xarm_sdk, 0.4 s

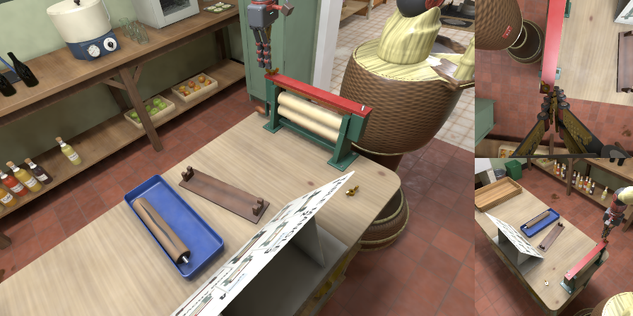R 507 -35 260, -1 0 -100, 76 65 -1, 0. Base. Camera 731 748 659, -7 -70 -71, -97 22 -12
arm.set_servo_cartesian([507.3, -34.9, 260.1, -179.6, -0.5, 130.5])
arm.set_gripper_position(0)
base.move(0.0, 0.0, 0.0)

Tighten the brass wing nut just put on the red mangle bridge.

arm.set_servo_cartesian([488.4, -38.7, 260.7, -179.8, -0.6, 156.7])
arm.set_gripper_position(302)
base.move(0.1, 0.0, 0.0)
